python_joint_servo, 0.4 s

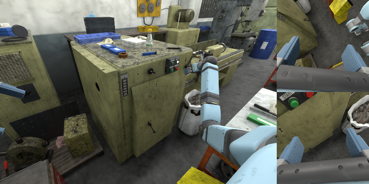R joints 32 35 42 78 21 -77 157, 572 -864 1036, 69 -33 -65, -43 -90 0, 94. L joints 60 27 -40 105 102 -88 115, 535 69 1183, -19 -75 -63, -75 53 -40, 94. Torso joints 309. Camera 139 -53 1400, 67 -50 -55, -60 -80 0
right.servo_j([0.551, 0.606, 0.731, 1.355, 0.370, -1.349, 2.747])
right.gripper.move(0.094)
left.servo_j([1.053, 0.467, -0.699, 1.838, 1.777, -1.533, 2.011])
left.gripper.move(0.094)
torso.move(0.309)

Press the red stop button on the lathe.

finish()
